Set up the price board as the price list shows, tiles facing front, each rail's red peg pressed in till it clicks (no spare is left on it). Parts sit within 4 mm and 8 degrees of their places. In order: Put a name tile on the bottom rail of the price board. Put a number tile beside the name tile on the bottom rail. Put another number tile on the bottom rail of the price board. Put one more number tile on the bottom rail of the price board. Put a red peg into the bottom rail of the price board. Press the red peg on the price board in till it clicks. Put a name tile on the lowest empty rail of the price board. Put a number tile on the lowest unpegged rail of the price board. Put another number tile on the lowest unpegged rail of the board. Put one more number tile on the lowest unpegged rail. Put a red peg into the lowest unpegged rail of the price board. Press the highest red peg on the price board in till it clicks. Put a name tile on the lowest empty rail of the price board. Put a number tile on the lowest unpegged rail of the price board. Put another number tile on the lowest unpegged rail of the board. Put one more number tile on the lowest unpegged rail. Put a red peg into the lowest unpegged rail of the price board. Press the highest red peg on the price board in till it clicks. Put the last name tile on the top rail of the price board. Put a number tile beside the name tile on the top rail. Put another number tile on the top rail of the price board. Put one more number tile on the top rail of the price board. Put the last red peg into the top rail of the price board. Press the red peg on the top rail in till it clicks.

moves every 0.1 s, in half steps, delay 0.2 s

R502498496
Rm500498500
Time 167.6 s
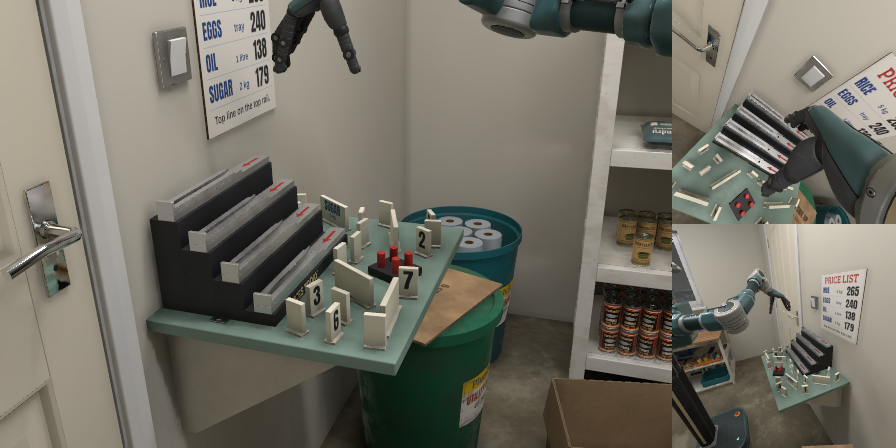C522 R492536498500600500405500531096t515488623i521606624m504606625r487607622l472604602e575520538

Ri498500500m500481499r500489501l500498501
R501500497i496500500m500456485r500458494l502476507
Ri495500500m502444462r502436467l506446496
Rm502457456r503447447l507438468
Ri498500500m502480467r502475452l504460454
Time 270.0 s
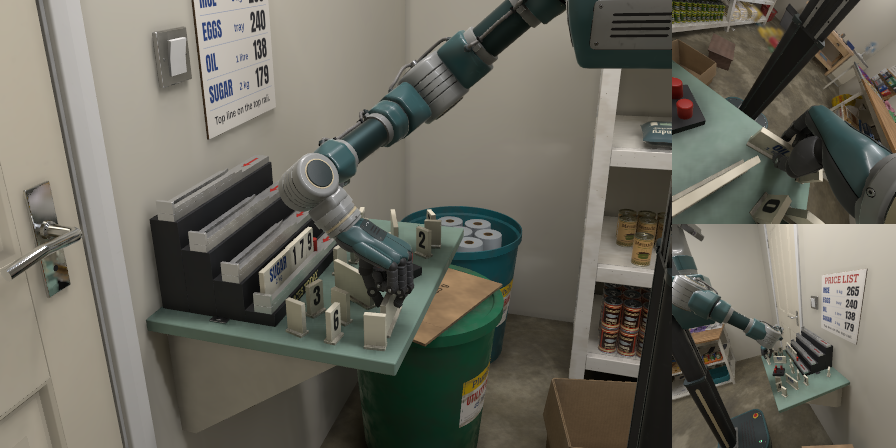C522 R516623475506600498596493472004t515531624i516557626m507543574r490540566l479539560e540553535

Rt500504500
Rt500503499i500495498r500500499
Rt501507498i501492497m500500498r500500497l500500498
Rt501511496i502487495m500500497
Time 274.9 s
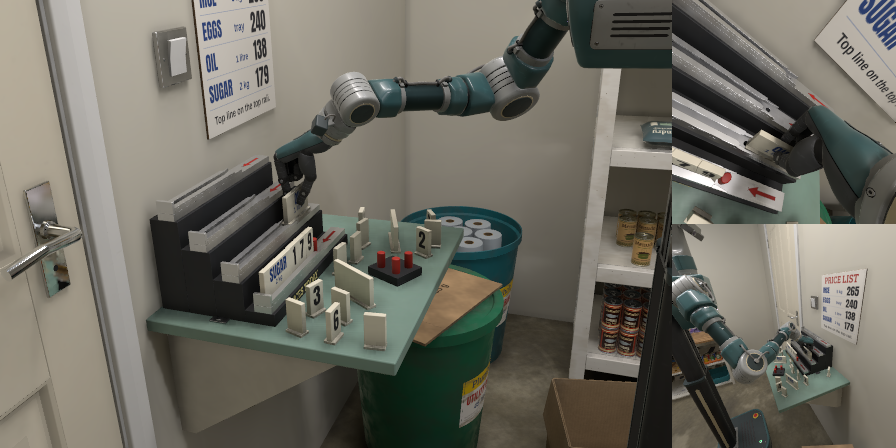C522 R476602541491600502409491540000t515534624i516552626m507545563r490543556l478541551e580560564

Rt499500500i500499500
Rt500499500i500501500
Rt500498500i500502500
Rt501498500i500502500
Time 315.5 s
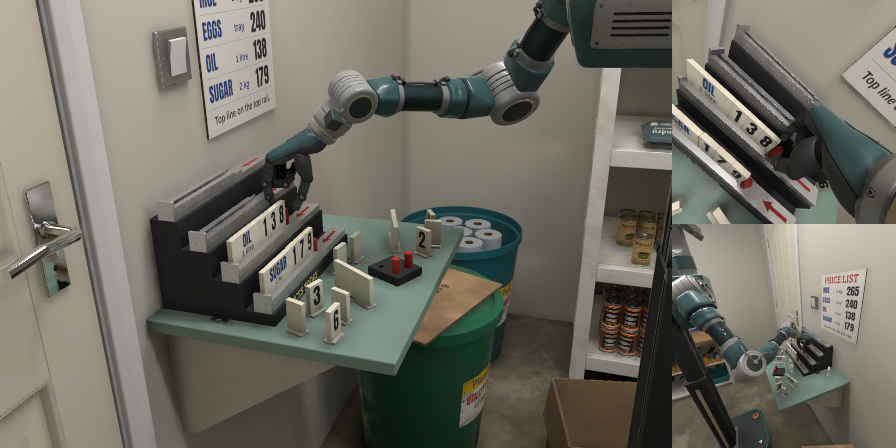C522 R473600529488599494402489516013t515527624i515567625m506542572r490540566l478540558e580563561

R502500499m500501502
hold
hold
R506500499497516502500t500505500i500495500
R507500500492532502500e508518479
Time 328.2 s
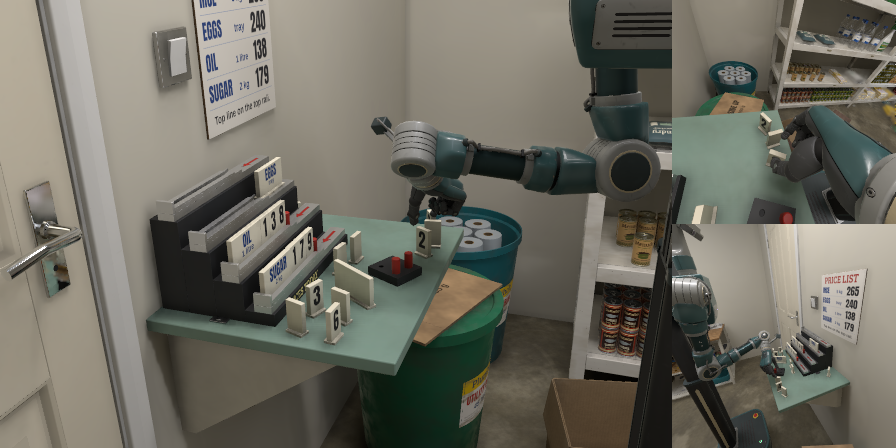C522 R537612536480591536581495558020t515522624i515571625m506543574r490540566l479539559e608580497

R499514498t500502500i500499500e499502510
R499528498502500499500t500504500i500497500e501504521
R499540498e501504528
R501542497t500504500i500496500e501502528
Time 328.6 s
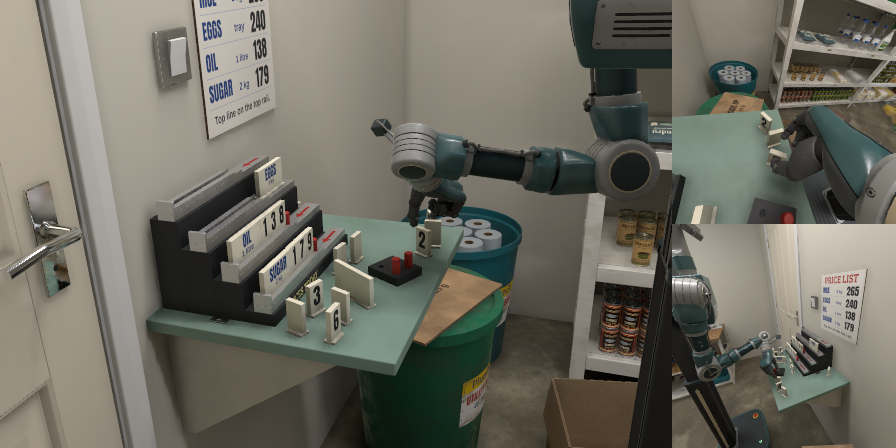C522 R537615536480591537581494558018t515524624i515571625m506543574r490540566l479539559e608581499

R501536497499498498500t500503500i500497500e501502525
R502526499t500503500i500496500e500502519
R502514499t500503500e499502510
R501504497t500503500i500496500e500500504
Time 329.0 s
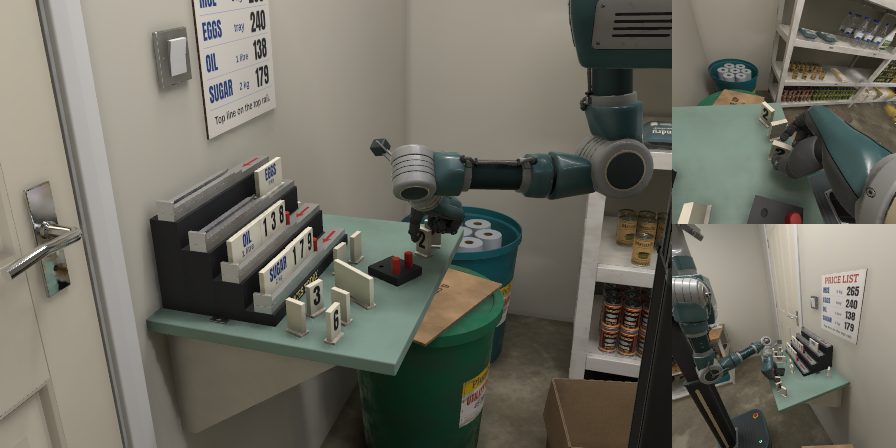C522 R537622536481591537580493559012t515528624i516567625m506543574r490540566l479539559e608581504

Rt500503500i500496500
Rt500503500
Rt500503500i500496500
Rt499503500i500496500
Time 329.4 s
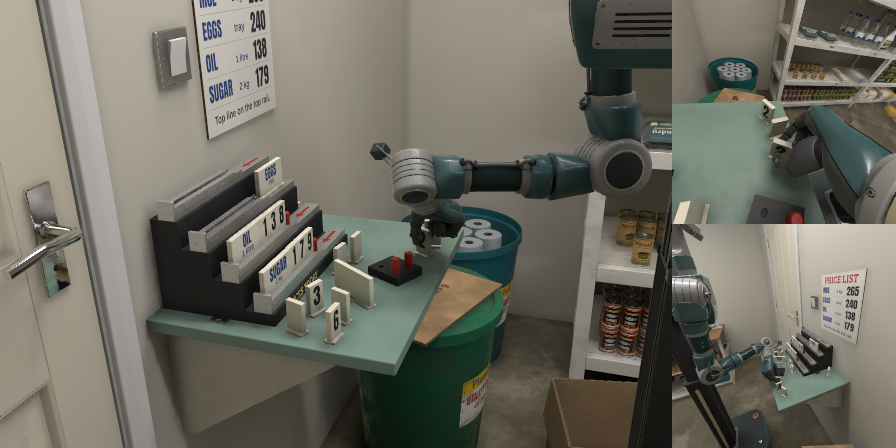C522 R537623536481591536580494559006t516532624i516563625m506543574r490540566l479539559e608581505

Rt499503500i500496500
R501496497t499503500i500496500
R501478497t500504500i500496500e499500491
R496458500500496500500t500504500i500496500e500498484
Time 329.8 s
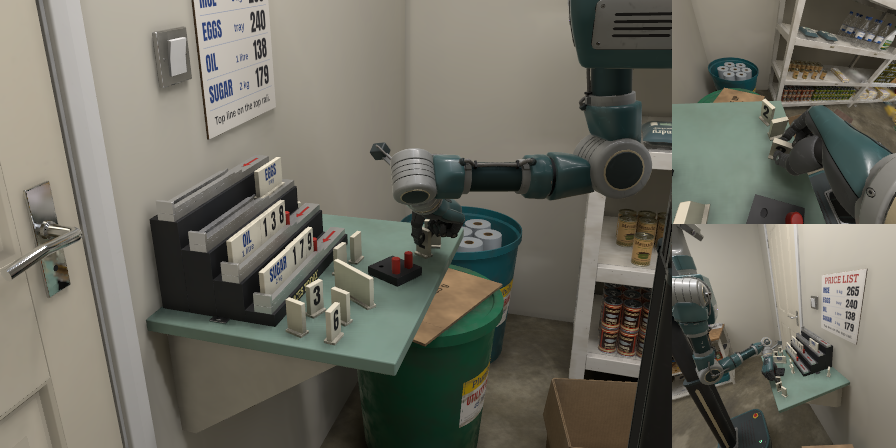C522 R537622536481591536580494559001t515535624i516558625m506543574r490540566l479539559e608581505

R477442509500478500500t500501500i500498500e500500504
R456434520500456500500t501505498i501494498m500500499r500500499l500500499e500502542
R434440531503436501500t501509497i502490496m500500497r500500497l500500497e502502576
R421452539503422501500t501511496i502489496l501500497e503498594
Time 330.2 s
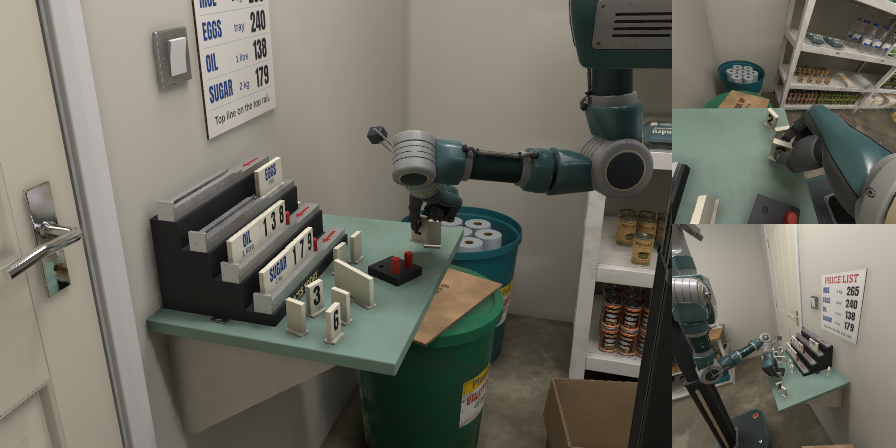C522 R532612537475591533571494571000t515536625i516557626m506543574r490540566l479539559e608581507

R414460540502416499500t501512496i502489496m500500497r500500497e503492606
R413458541500416500500m500500497r500500497l501501497e502484611
R413458539500416500500m500500497e501474617
R412458540501414502500m500500497r500500497e497464621
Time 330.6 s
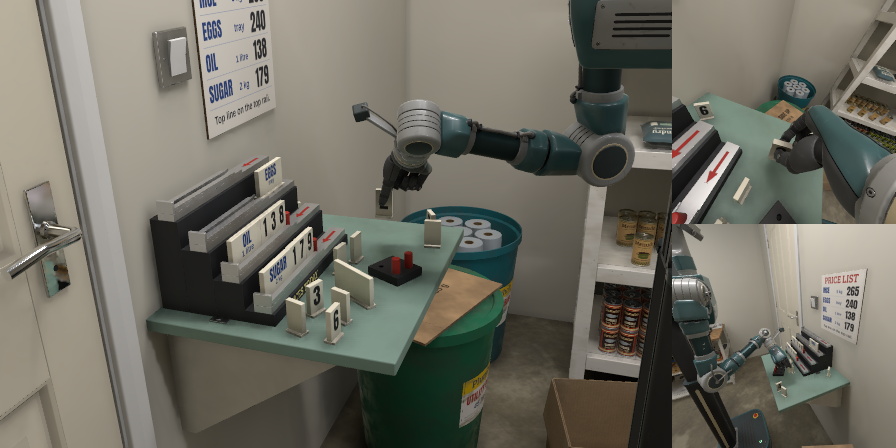C522 R515603545462591516522492597000t515537624i516556625m506543571r490540562l480539556e608580527

R410460541501414502500m500500497r500500497l500500498e491454627
R410458541498414501500e484442627
R410458541498414501500m500500497r500501497l500500498e474428626
R410458541498416501500e462418619
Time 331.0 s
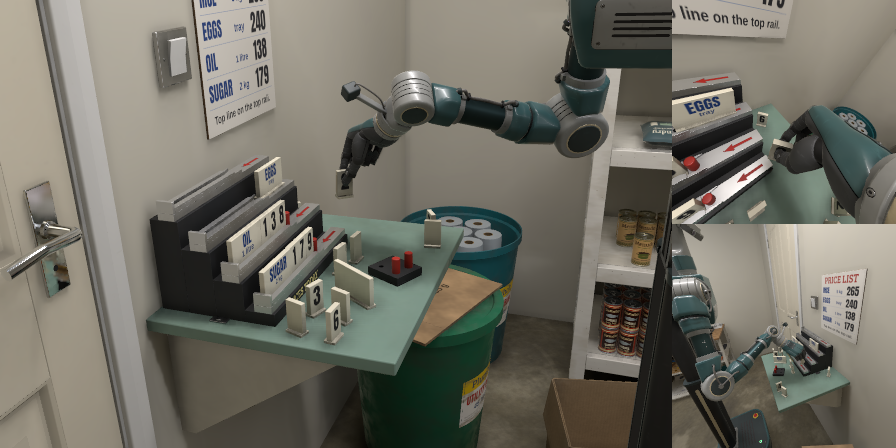C522 R496595553460591492462492592000t515537624i516556625m506544567r491540559l479540553e605571552

R410460541498418501500t502511496m500500497l500501499e451412607
R413462539499420503500
R431476533499438503500m500501498r499501499
R453496524498458504500
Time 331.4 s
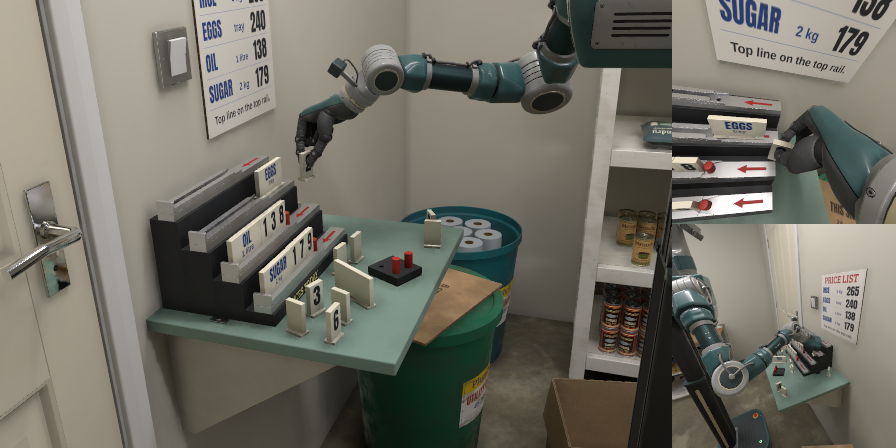C522 R478587560472592471417492556000t515537624i516556625m506544564r491541557l479540552e595555573

R477506509497478502500t502511497m500501499r499501499l500501499
R492502502
hold
hold
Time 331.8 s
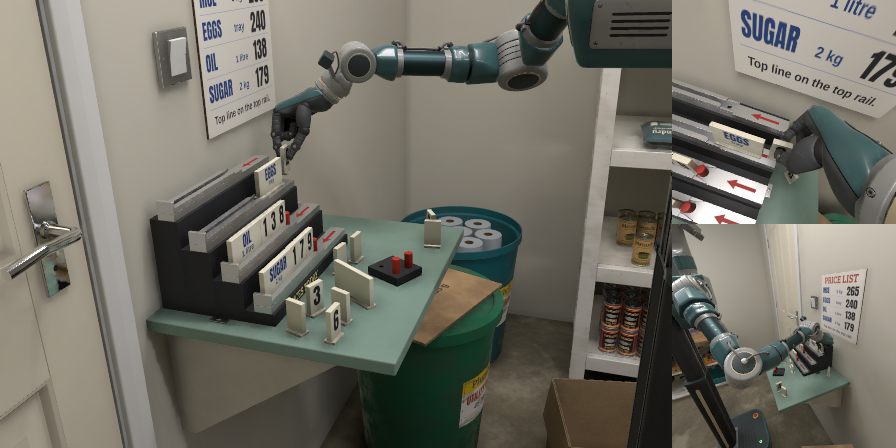C522 R472587563477591465408491538000t515537624i516556625m506545563r490542556l478541551e589549577

hold
R500508496499502498500
R499516491498506497500
R494518478497506495500
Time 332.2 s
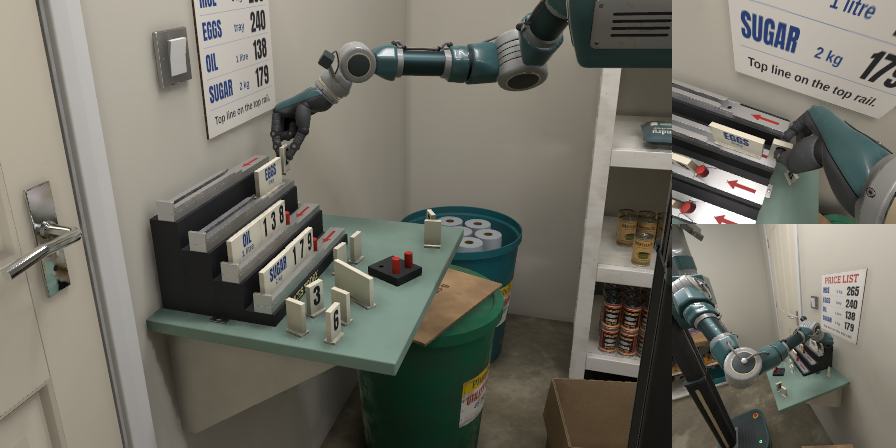C522 R472587563477591465408492539000t515537624i516556625m506545563r490542556l478542551e589550577

R489514467500506496500
R485506456
R484500451
R483498449499500498500
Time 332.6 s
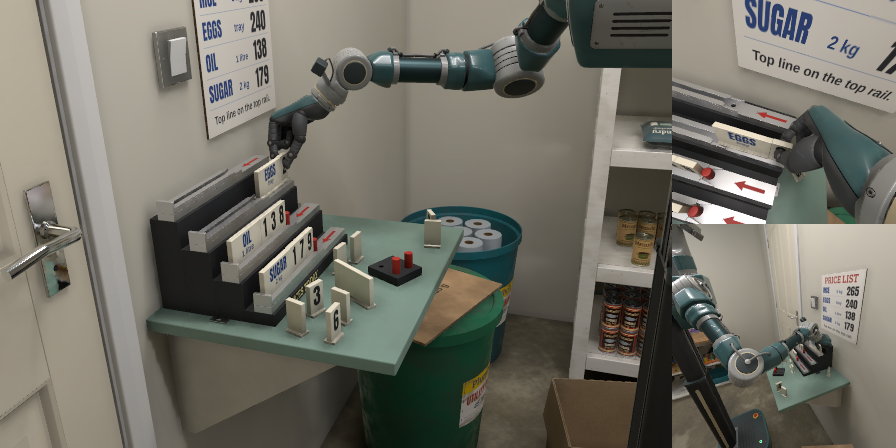C522 R470591558478591465410495542000t515537624i516556625m506545563r490542556l478542551e585553573

R483498449
R483500449
R483500449
R484500451
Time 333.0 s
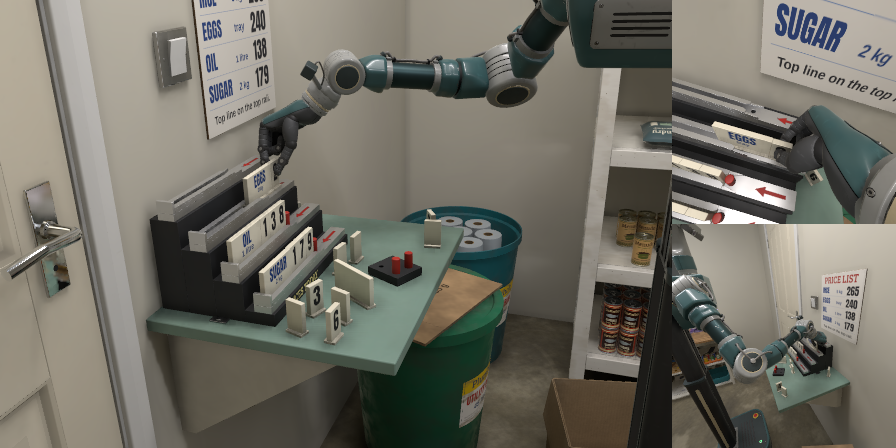C522 R466591548479591464410496542000t515537624i516556625m506545563r490542556l478542551e580556569

R485500455503500501500
R488500465504500500500
R493502476506500499500
R497502488
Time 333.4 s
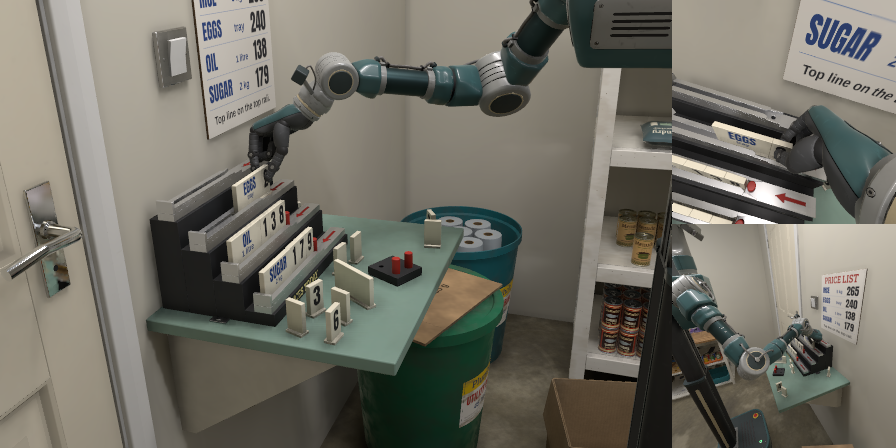C522 R463591539479591466410495542000t515537624i516556625m506545563r490542556l478542551e576559564

hold
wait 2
Rt501506498i501495498r500501500
R502502496t499500500i500499500r500500499
Rt500499500i500501500r500499500
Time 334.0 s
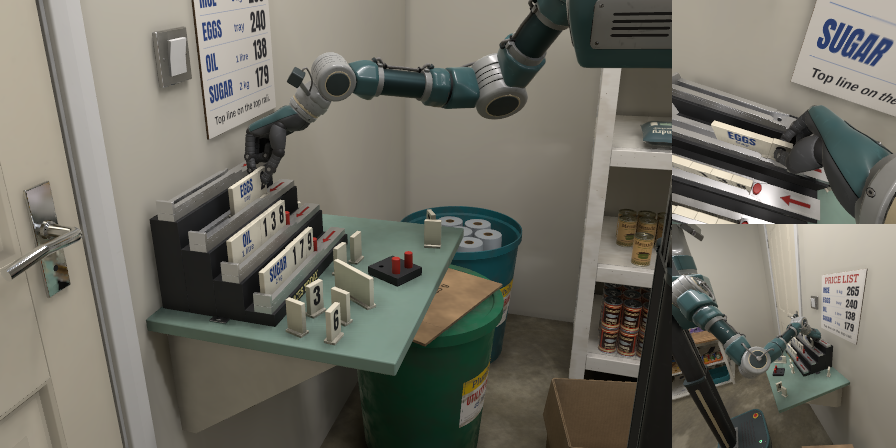C522 R462591538479592467410495542000t515537624i517557625m506545563r490542556l478542551e575559563

Rt500498500i500501500r500499500
Rt501498500i500502500
Rt500497500i499503500r500501500
R501496497t500492500i499509500m500498503r500500503l500498502
R501490497t500488500i499512500m500498505r500499504l500498505
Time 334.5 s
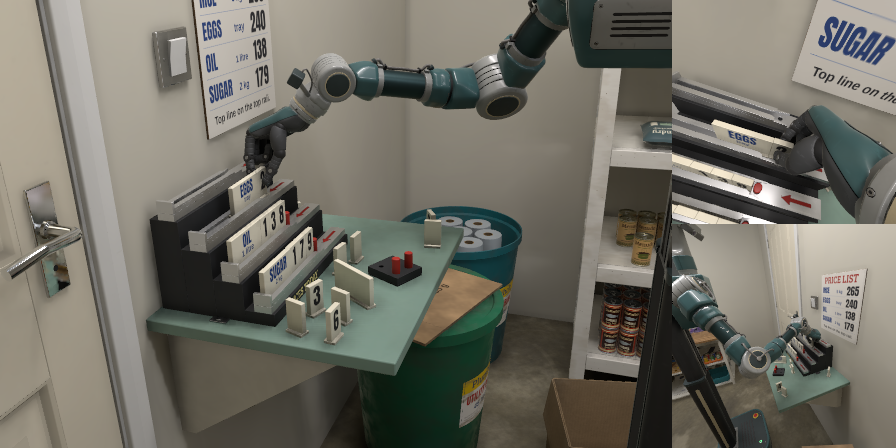C522 R462591538479592467410495542003t515534624i516559626m506545563r490541556l478542551e575560563

R502478499t500490500m500499508r500499507l500499504
R503464501l500499503
R504442500500498500500m500500504r500500503e489478521
R511430498502494499500m500500502r500500502l501500502
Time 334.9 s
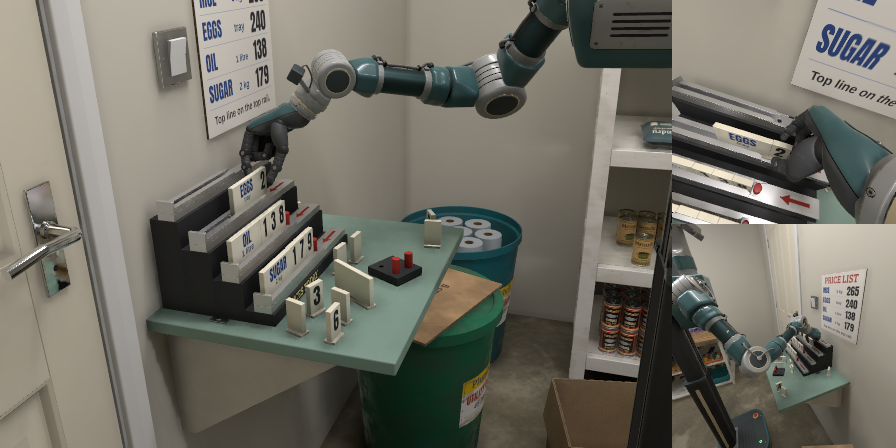C522 R462587538479592467410495542019t515523624i515570626m506543570r490540562l478540555e575559564

R540448501508472493500m500500502r500500502l501500502
R575482504515448486500m500500502r500500502
R597516506520432483500m500500502r500500502l500500502
R608536505521428485500
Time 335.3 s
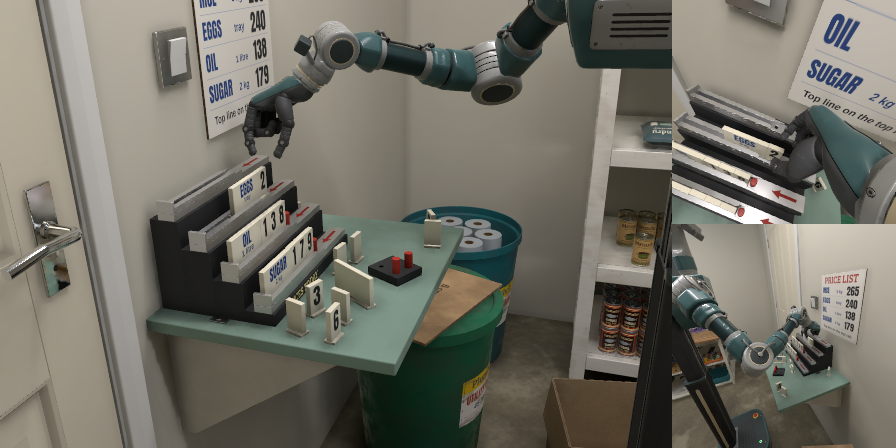C522 R470578539489595470403497525020t515522624i515571626m506543573r490540565l479539557e577551572

R611546502523426488500m500501501l500500502
R611548502525426492500
R611548502526426493500
R615548500527426495500
